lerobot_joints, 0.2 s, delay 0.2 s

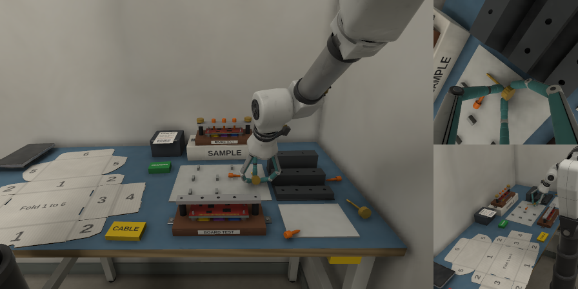R joints 56 84 -98 93 -102 23 8, 449 -476 21, 42 7 -90, -89 -14 -43, 21, tips 0 -12 197, 18 7 199, -18 7 198. Torso joints 530. Base. Camera -218 -435 435, 91 11 -41, 10 -99 -4
{"j1.pos": 56.3, "j2.pos": 83.7, "j3.pos": -98.5, "j4.pos": 93.3, "j5.pos": -102.4, "j6.pos": 23.1, "j7.pos": 8.0, "grip.pos": 12, "thumb_x.pos": 0.0, "thumb_y.pos": -11.8, "thumb_z.pos": 197.1, "index_x.pos": 17.7, "index_y.pos": 6.9, "index_z.pos": 198.9, "middle_x.pos": -18.1, "middle_y.pos": 7.0, "middle_z.pos": 198.5, "t1.pos": 529.9, "forward.pos": 0.0, "left.pos": 0.0, "turn_left.pos": 0.0}

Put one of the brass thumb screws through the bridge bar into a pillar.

{"j1.pos": 57.1, "j2.pos": 84.5, "j3.pos": -97.9, "j4.pos": 94.4, "j5.pos": -101.1, "j6.pos": 25.3, "j7.pos": 6.9, "grip.pos": 3, "thumb_x.pos": 0.0, "thumb_y.pos": -12.0, "thumb_z.pos": 197.4, "index_x.pos": 7.8, "index_y.pos": 4.5, "index_z.pos": 196.3, "middle_x.pos": -8.3, "middle_y.pos": 5.1, "middle_z.pos": 196.1, "t1.pos": 530.0, "forward.pos": 0.0, "left.pos": 0.1, "turn_left.pos": 0.0}
